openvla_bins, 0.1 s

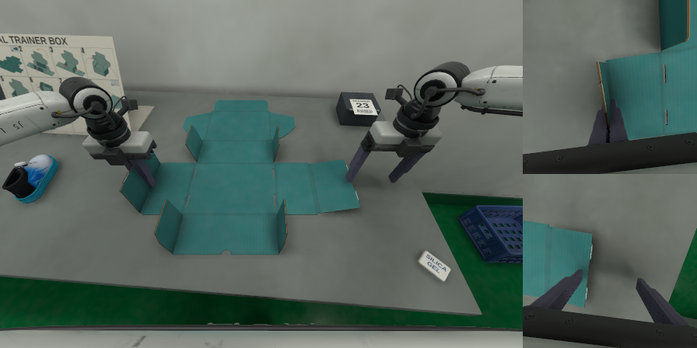R 299 7 551, -3 62 78, 100 2 3, 110. L -318 23 573, 0 62 78, 100 0 0, 2. Base. Head 0 52. Camera 485, 0 -62 -78

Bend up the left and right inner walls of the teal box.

128 128 128 128 128 128 219 138 128 128 128 128 128 0 128 128 128 128 128
